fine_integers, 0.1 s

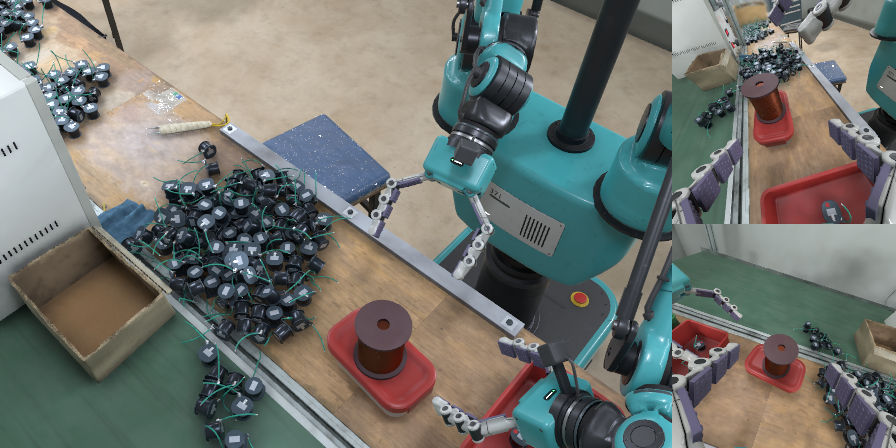R 500 18 227, 81 12 -57, 15 -99 0, 116. L 548 160 147, -9 -82 -56, -99 11 0, 116. Camera 953 295 932, -47 -43 -77, -68 73 0
49954,1761,22677,-27182,-2115,-14155,11563,54798,15993,14713,15290,-17016,8121,11578

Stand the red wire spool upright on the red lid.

done
